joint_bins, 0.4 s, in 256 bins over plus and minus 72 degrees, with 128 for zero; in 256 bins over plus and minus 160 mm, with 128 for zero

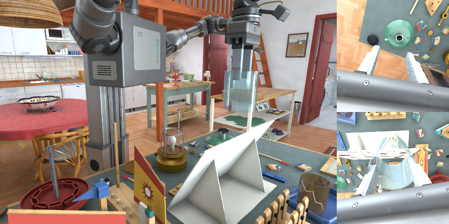R joints 127 25 -122 95 -71 32 -12, 563 -210 454, 0 0 -100, -20 -98 0, 57. L joints 135 57 -132 104 -82 20 -63, 479 493 403, 0 0 -100, -22 -98 0, 52. Torso joints 901. Base. Camera 633 -783 490, -42 87 -24, 90 44 0

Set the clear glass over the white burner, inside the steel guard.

130 116 138 144 135 127 127 138 128 128 128 128 128 128 128 120 127 128 128 128
